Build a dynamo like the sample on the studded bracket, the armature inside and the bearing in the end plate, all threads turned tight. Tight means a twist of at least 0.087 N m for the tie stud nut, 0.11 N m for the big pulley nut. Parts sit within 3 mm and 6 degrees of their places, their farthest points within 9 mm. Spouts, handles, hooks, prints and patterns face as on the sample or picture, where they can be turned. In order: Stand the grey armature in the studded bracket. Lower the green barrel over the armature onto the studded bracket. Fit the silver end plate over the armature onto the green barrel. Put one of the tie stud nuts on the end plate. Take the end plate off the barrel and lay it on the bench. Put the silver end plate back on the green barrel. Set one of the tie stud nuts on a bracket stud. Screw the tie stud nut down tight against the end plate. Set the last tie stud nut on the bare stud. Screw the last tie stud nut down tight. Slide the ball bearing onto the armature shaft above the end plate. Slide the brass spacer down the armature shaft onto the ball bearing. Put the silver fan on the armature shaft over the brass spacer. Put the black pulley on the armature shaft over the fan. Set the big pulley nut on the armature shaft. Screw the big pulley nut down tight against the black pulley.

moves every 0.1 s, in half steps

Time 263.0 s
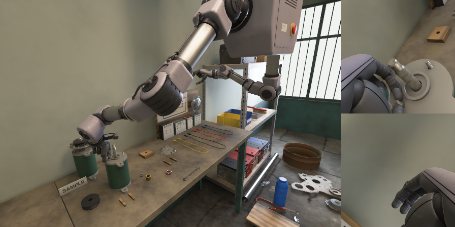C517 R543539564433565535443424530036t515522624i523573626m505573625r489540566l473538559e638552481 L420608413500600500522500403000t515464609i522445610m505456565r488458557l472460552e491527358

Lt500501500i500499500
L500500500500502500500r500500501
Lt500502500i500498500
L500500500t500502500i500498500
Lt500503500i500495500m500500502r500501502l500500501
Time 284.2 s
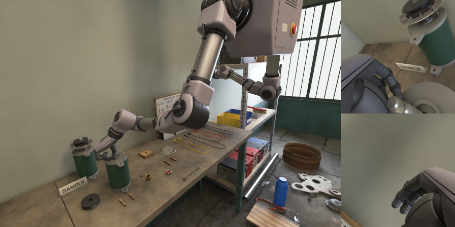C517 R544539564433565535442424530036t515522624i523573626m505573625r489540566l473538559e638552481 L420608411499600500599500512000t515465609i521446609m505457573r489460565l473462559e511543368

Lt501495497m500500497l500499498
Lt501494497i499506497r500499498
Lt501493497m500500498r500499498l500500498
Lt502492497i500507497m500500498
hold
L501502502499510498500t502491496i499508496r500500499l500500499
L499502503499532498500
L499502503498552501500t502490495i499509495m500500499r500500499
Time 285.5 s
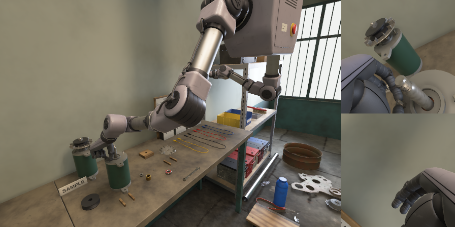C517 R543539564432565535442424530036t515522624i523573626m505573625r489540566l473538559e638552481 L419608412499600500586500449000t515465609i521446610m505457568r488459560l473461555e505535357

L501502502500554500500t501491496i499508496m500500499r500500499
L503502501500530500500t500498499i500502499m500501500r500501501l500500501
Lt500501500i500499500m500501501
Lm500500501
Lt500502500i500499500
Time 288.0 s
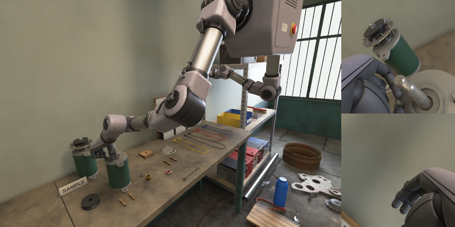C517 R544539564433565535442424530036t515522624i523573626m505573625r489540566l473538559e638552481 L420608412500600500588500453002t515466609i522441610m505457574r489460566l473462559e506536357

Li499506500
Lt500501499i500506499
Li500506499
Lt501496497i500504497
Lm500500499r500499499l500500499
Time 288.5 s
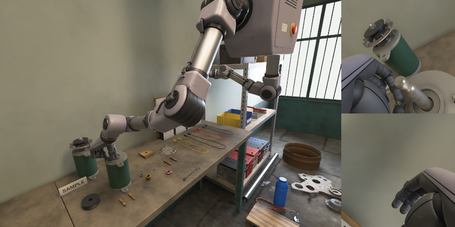C517 R544539564433565535442424530036t515522624i523573626m505573625r489540566l473538559e638552481 L420608412500600500588500453000t516466608i521447610m505457574r489460566l473462559e506536357

Lt501493498i500504497m500500498r500499498l500500498
Li500506497m500500497
Lt501493498r500500498l500500498
Lt501492497i500508496m500500498r500500498
L500502500500508500500
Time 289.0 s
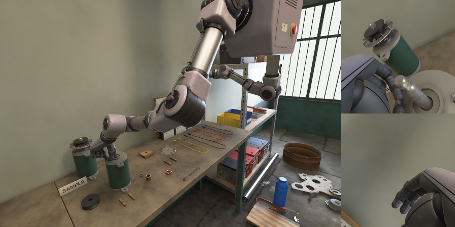C517 R544539564433565535442424530036t515522624i523573626m505573625r489540566l473538559e638552481 L420608412500600500588500452000t515465608i521446610m505457570r489459562l473462557e506535357

L500502500500528500500t501491496i499509494m500500498r500500498l500499498
L500502500500546500500
L500502500499552498500t501490496i499510494
L500504500499552498500t501489495m500499499r500499499
L501504502500554500500t501488494i499511493
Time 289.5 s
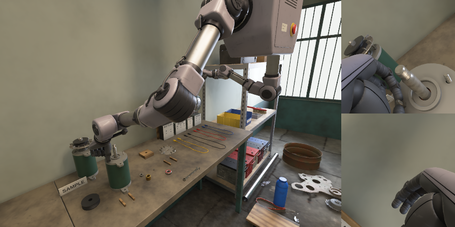C517 R543539564433565535443424530036t515522624i523573626m505573625r489540566l473538559e638552481 L419608413500600500562500422000t516465609i521446610m505456568r488459560l473461555e500531355

L503504501502554499500
L503504501501556497500t502486493i499512492m500500499r500500499l500500499
L503502501499548498500t501491496i499508495
L504502500500528500500t502500500i500501499m500501500r500500501l500500501
Lt502502500i500499500m500500501r500500501l500500501
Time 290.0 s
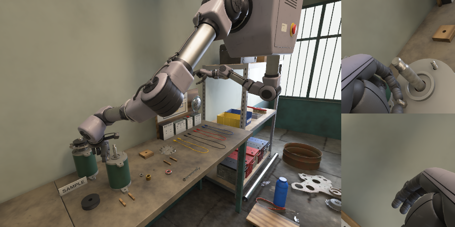C517 R543539564433565535443424530036t515522624i523573626m505573625r489540566l473538559e638552481 L419608413500600500530500405000t514464608i522445610m505456567r488459560l473461555e492527358

Lt501503500
Lt501503500i500499500
Lt500503500i500499500
Lt500504500i500497500
Lt500502500i500496500
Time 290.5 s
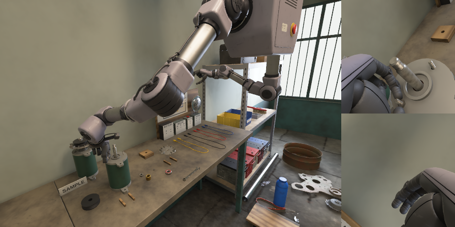C517 R544539564433565535442424530036t515522624i523573626m505573625r489540566l473538559e638552481 L420608413500600500530500405004t516469608i522442610m505456568r488459560l473461555e492527358

Lt500500501
Lt500499500i500498500m500500502r500501502l500501502
Lt500498500m500500504r500501504l500501503
Lm500500504r500501504l500501503
Lm500500503r500500503l500500502
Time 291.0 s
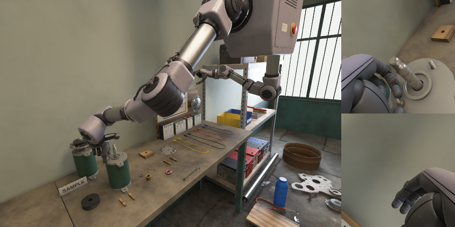C517 R544539564433565535442424530036t515522624i523573626m505573625r489540566l473538559e638552481 L420608413500600500530500405004t516467609i522440610m505456573r489460565l473462558e492527358

Lm500500502r500500502
Ll500500501
L500500500500494500500
L500500500500478500500
L502500499500458500500m500500501
L503500498500438500500
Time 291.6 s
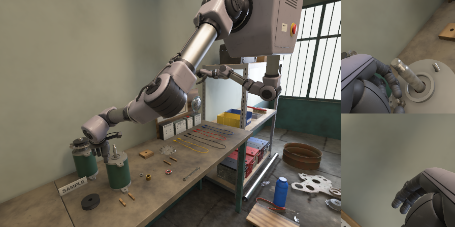C517 R544539564433565535442424530036t515522624i523573626m505573625r489540566l473538559e638552481 L419608413500600500544499410004t516467609i522440610m505456574r489460566l473462559e494528356

L503500498500428500500
L503500501501434502500
L501500502501450502500t500498500i500502500
L500500500501474502500t500495500i500505500
hold
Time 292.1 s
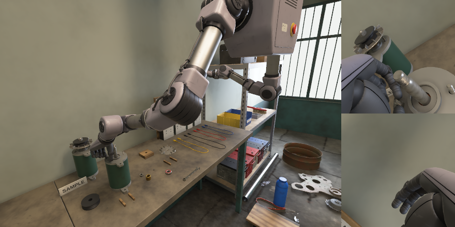C517 R544539564433565535442424530036t515522624i523573626m505573625r489540566l473538559e638552481 L420608413501600500580500440001t516465609i522442610m505456574r489460566l473462559e504533355

Lt500499500i500505500
Lt500502500i500505500
Lt501497497i500504497m500500499
Lt501495497m500500498r500500498l500500499
Lt501493498i500503498m500500497l500500498
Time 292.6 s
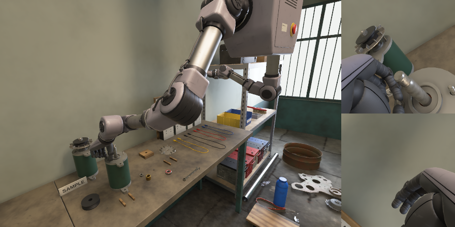C517 R544539564433565535442424530036t515522624i523573626m505573625r489540566l473538559e638552481 L420608413500600500580500441000t516465608i522445609m505456574r489460566l473462559e504533355

L500500500i500505498r500500498
Lm500500498r500500498l500500498
Lt501493497i500507496
Lt501495498i500505498
Lt500498499i500501499r500500501l500500501
Lt500501500i500499500m500500501
hold
Lt500502500i500498500
Lt500502500
hold
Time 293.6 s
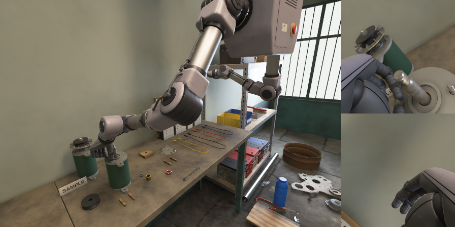C517 R544539564433565535442424530036t515522624i523573626m505573625r489540566l473538559e638552481 L420608413500600500580500441001t516466608i522443610m505456572r489460564l473462558e504533355

Lt500499500i500498500m500500501r500500501l500500501
Lt500497500i500502500m500500503r500500502l500500502
Lt500494500i500505500r500500502
hold
Lt500500499i500501499
Lt501496497i500504497m500500499r500500499l500500499
Lt501494497i500505497m500500498r500500498l500500498
Lm500500497
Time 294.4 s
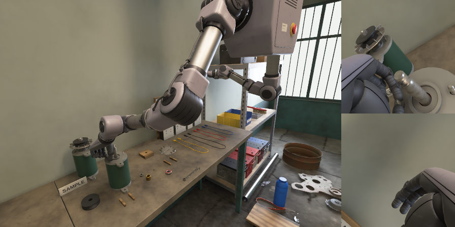C517 R544539564433565535442424530036t515522624i523573626m505573625r489540566l473538559e638552481 L420608413500600500580500441000t515465608i522445610m505456573r489460565l473462559e504533355

Lr500500498l500500498
Lt501493497i500506497m500500498
L500500500500504500500t501492496i499507496m500500498r500500498
L501500502500522500500
L499502503500540500500
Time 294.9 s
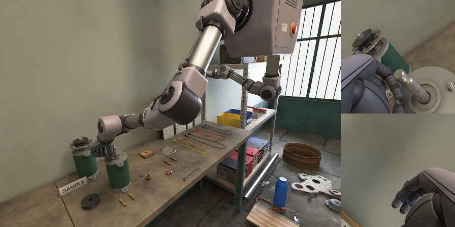C517 R544539564433565535442424530036t515522624i523573626m505573625r489540566l473538559e638552481 L420608413500600500574500433000t515465609i522445610m505456570r489460562l473462557e503533355

L498502501500550500500t501490496i499509495m500500499r500499499l500499499
L501502502500552500500
L501502502500554500500t501488494i499510494m500500499l500499499
L501502502499548498500t501491496i499507496
L501502502500530500500t501497499i500502499
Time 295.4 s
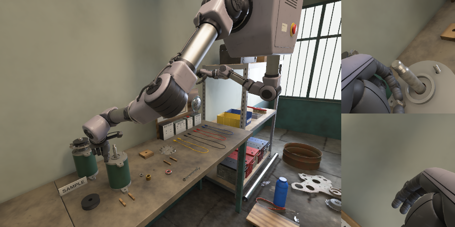C517 R543539564433565535442424530036t515522624i523573626m505573625r489540566l473538559e638552481 L420608413500600500539500408000t515465609i522445610m505456569r488459561l473461555e494528356

L503502501500512500500t500501500i500499500m500500501l500501501
hold
Lt500502500i500499500
L500500500t500502500i500498500
Lt500503500i500497500
Lt500502500i500496500m500500501r500501502
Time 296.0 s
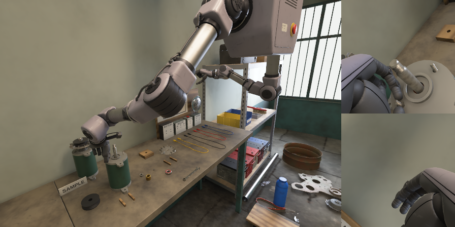C517 R544539564433565535442424530036t515522624i523573626m505573625r489540566l473538559e638552481 L420608413500600500537500407003t515468609i522443610m505456570r488459561l473462556e493527357

Lt500500499m500500503r500501503l500500502
Lr500501504
Lt500499500m500500503l500500502
Lt500499500
Lr500500501l500500501
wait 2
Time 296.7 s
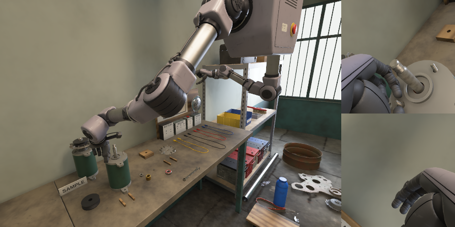C517 R544539564433565535442424530036t515522624i523573626m505573625r489540566l473538559e638552481 L420608413500600500537500407004t515467608i522440610m505456574r489460566l473462559e493527357

L499500498500482500500
L499500498500462500500
L502502496500440500500
L502502496500426500500
L502500499501430502500
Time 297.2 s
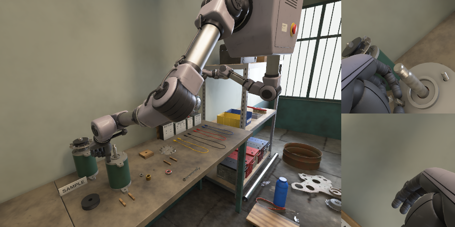C517 R544539564433565535442424530036t515522624i523573626m505573625r489540566l473538559e638552481 L420608412501600500569499427004t515467608i522440610m505456574r489460566l473462559e500531355

L500498500501444502500t500499500i500501500
L498498501499468503500t500496500i499505500
Lt500495500
L500500500500498500500i499506500
Lt500501500i499506500
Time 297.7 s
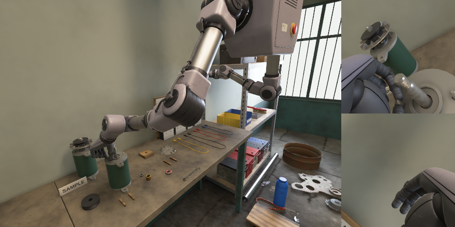C517 R544539564433565535442424530036t515522624i523573626m505573625r489540566l473538559e638552481 L420608412500600500585500448000t515464609i522445610m505456574r489460566l473462559e505535356

Lt501499499i500502499
L500502500t502490494i499509493m500500498r500500498l500500499
Lt503481489i499516487m500500497r500500497l500500497
Lt504477486i499520484m500500497r500500497
Lm500500497r500500497l500500498
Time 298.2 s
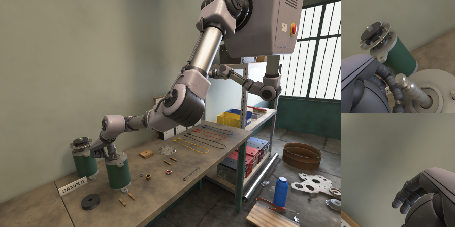C517 R544539564433565535442424530036t515522624i523573626m505573625r489540566l473538559e638552481 L420608412500600500585500448000t515465608i521446610m505456571r489460563l473462557e505535356

Lt504477486i498521483m500500497r500500497l500500498
Lm500500497r500500497l500500498
Lm500500497r500500497l500500498
hold
L500502500500516500500m500500497r500499497l500499498
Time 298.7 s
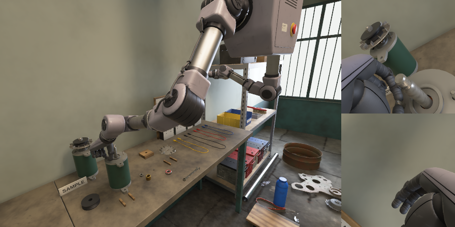C517 R544539564433565535442424530036t515522624i523573626m505573625r489540566l473538559e638552481 L420608412500600500585500448000t515464608i521446610m505456567r489460559l473462554e505535356

L498502501500536500500
L499502503500548500500m500500497l500499498
L501502502500554500500m500499498r500499499
L501502502500554500500
L501502502500552500500t503480488i499518486l500499499
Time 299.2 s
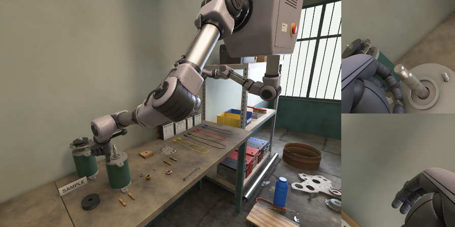C517 R543539564433565535442424530036t515522624i523573626m505573625r489540566l473538559e638552481 L420608413500600500559500419000t516465609i521446610m505455563r488458556l472461552e498529355

L501502502500536500500t501491496i499508495
Lt499500500i500501500m500501501r500501500l500500501
Lt499501500i500499500l500501501
hold
Lt500501500i500498500
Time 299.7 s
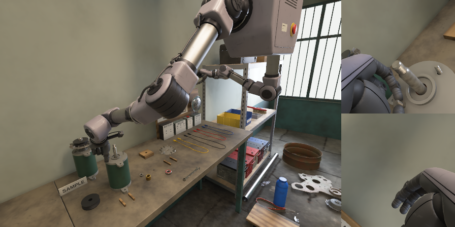C517 R544539564433565535442424530036t515522624i523573626m505573625r489540566l473538559e638552481 L420608413500600500545500411000t515466609i522445610m505456564r488459556l473461552e495528356

Lt500503500i500497500
Lt500503500i500496500
Lt500502500i500496500m500500502r500500503l500501502
Lt500499500m500500506r500501505l500501504
Lm500500506r500500507l500501505
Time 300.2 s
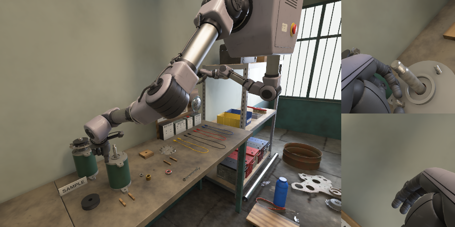C517 R544539564433565535442424530036t515522624i523573626m505573625r489540566l473538559e638552481 L420608413500600500545500411004t515468609i522440610m505456568r489460560l473462555e495528356

Lm500500506r500501506l500500505
Lm500500505r500500504l500500503
Lr500500503l500500502
hold
Lt500501500m500500501
L500496500
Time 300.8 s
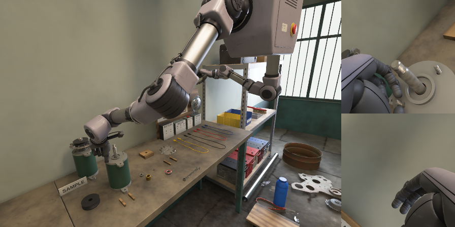C517 R544539564433565535442424530036t515522624i523573626m505573625r489540566l473538559e638552481 L420608413500600500545500411004t515467609i522440610m505456574r489460566l473462559e495528356

L500492500
L499484498
L497474499
L492454495
L489438493
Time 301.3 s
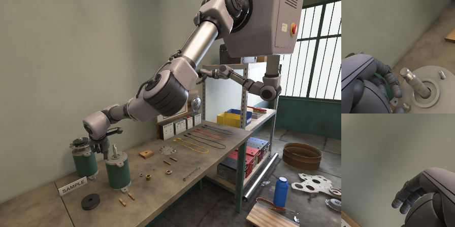C517 R544539564433565535442424530036t515522624i523573626m505573625r489540566l473538559e638552481 L419602413500600500545500411005t515468609i522440610m505456574r489460566l473462559e493524352

L492426495t500502499i500497499
L507424503
L535436523500496500500i500498500
L563450542t500501500
L589464558502494499500
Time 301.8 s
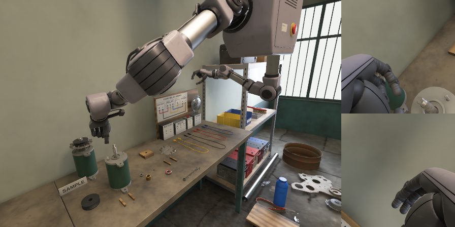C517 R544539564432565535442424530036t515522624i523573626m505573625r489540566l473538559e638552481 L425585416499600499547500412008t515470608i522437610m505456574r489460566l473462559e489509341

L598478562502494499500
L601498563501492497500
L592520559499492498500
L579550553500492500500
L566574544500494500500
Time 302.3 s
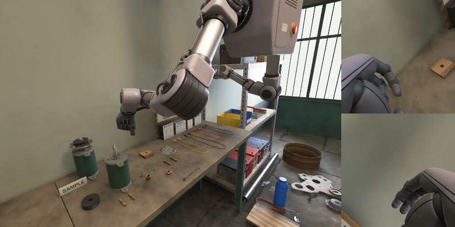C517 R544539564433565535442424530036t515522624i523573626m505573625r489540566l473538559e637552481 L448587431500600500552500415008t515470608i522437610m505456574r489460566l473462559e508528345

L554596535502494499500
L545608531500494500500
L542616526500492500500
L543616528500492500500
L540606523500494500500
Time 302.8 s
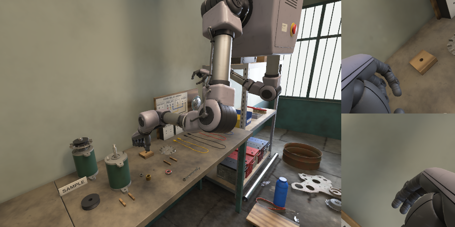C517 R544539564433565535442424530036t515522624i523573626m505573625r489540566l473538559e637552481 L460614439500600500558500418008t515470608i522437610m505456574r489460566l473462559e532548367

L533588520500496500500
L523564514501496502500
L515542510
L508520505
hold
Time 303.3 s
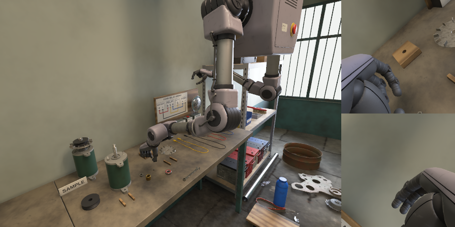C517 R544539564433565535442424530036t515522624i523573626m505573625r489540566l473538559e638552481 L466630443500600500560500420008t515470608i522437610m505456574r489460566l473462559e538551376

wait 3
L499500498
hold
L499500498
hold
hold
L500500500500504500500
L501500502500512500500
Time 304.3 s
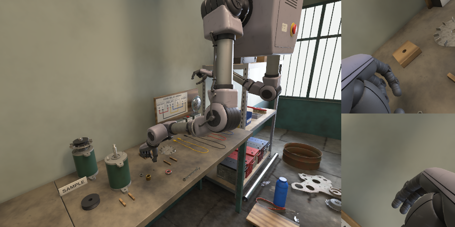C517 R544539564433565535442424530036t515522624i523573626m505573625r489540566l473538559e638552481 L466630443500600500559500419008t515470608i522437610m505456574r489460566l473462559e538551376

L499498503499524498500
L500498504499536498500
L500500504500540500500
L502500503500538500500
L502500503500530500500
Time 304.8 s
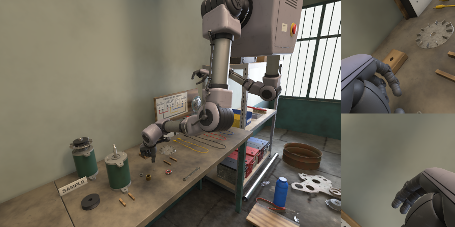C517 R544539564433565535442424530036t515522624i523573626m505573625r489540566l473538559e638552481 L467630444500600500534500406008t515470608i522437610m505456574r489460566l473462559e531550375

L499498503500520500500
hold
hold
hold
L500510500
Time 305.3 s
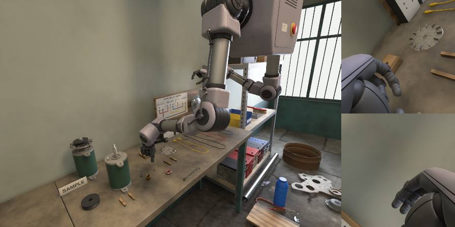C517 R544539564433565535442424530036t515522624i523573626m505573625r489540566l473538559e638552481 L466630444500600500525500403008t515470608i522437610m505456574r489460566l473462559e529550374

L500520500
L501534502
L500546500500498500500
L500554500
L502552499502498499500
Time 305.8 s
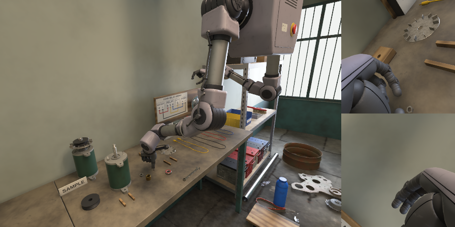C517 R544539564433565535442424530036t515522624i523573626m505573625r489540566l473538559e638552481 L467640444500600500526500404008t515470608i522437610m505456574r489460566l473462559e528551380

L500542500500498500500
L500528500
L501518502
L500510500
hold
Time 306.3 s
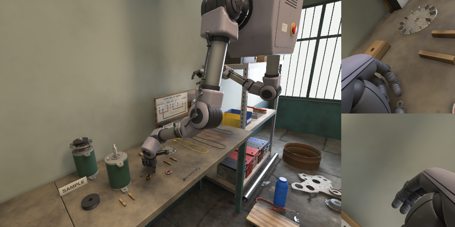C517 R544539564433565535442424530036t515522624i523573626m505573625r489540566l473538559e638552481 L467646444500600500527500404008t515470608i522437610m505456574r489460566l473462559e526551384

hold
Lt500498500i500502500
Lt500495500i499505500
hold
Lt500496500i499505500
Li499505500
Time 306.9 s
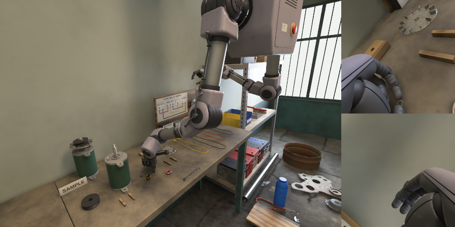C517 R544539564433565535442424530036t515522624i523573626m505573625r489540566l473538559e638552481 L466646444500600500527500404000t515465608i522443610m505456574r489460566l473462559e526551384

Lt500498500i499505500
Lt501500500
Lt501499499i500502498m500500499r500500499
Lt501497498i500503497m500500497r500500497l500500497
hold
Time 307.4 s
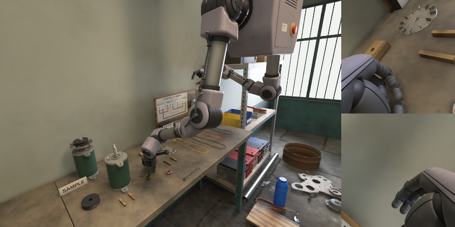C517 R544539564433565535442424530036t515522624i523573626m505573625r489540566l473538559e638552481 L466646444500600500527500404000t515465608i522446609m505456572r489460564l473462558e526551384

Lt501495498i500504498m500500497r500500497
Lm500500497r500500497l500500498
Lm500500497l500500498
Lm500500497r500500497l500500498
L500498500
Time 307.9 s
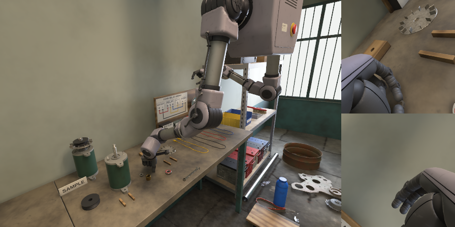C517 R544539564433565535442424530036t515522624i523573626m505573625r489540566l473538559e638552481 L466646444500600500527500404000t516465608i522446609m505456568r489460560l473462554e526551384

L500494500m500500497r500499498l500499498
L500484500
L500470496500504500500
L500456481500514500500t500496498m500499499r500499499l500499499
L499448463500524500500
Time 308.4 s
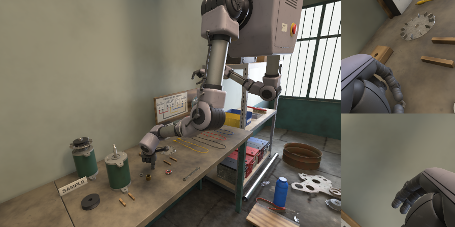C517 R544539564433565535442424530036t515522624i523573626m505573625r489540566l473538559e638552481 L467639442500600499521499402000t515465608i522446610m505456565r488458558l472461552e527550379

L498444443502536499500
L497444429502544499500
L496442416502552499500
L497442413501556497500
L497444413499556498500
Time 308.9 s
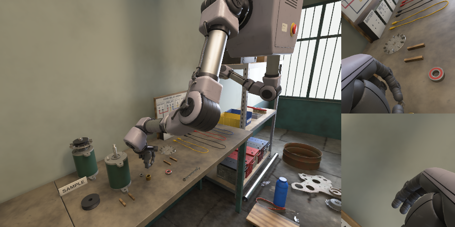C517 R544539564432565535442424530036t515522624i523573626m505573625r489540566l473538559e638552481 L466624422500600500479500402000t515465608i522446610m505455565r488458558l472461552e516540357

L497444413499556498500
L498444412501556497500
L497444413501556497500
L497442410501558497500
L497444413502556499500
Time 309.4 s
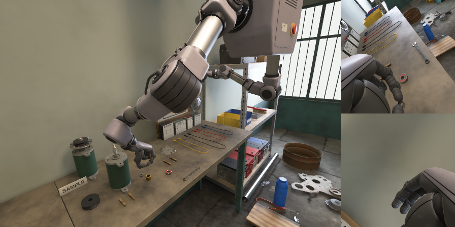C517 R544539564432565535442424530036t515522624i523573626m505573625r489540566l473538559e638552481 L466610400500600500435500424000t515465608i522446610m505455565r488458558l472461552e500520341

L497450422500550500500
L497456434499542498500
L499468452499532498500
L499480471499518498500
L499492487499508498500
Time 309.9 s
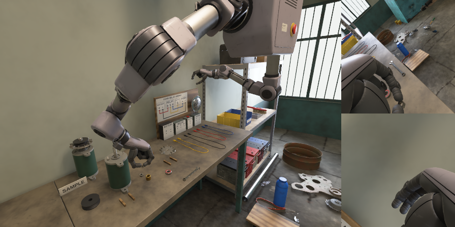C517 R544539564433565535442424530036t515522624i523573626m505573625r489540566l473538559e638552481 L466601387500600500416500446000t515465608i522446610m505455565r488458558l472461552e490503336

hold
hold
L500500500500500500500
hold
B497502495
B492505486
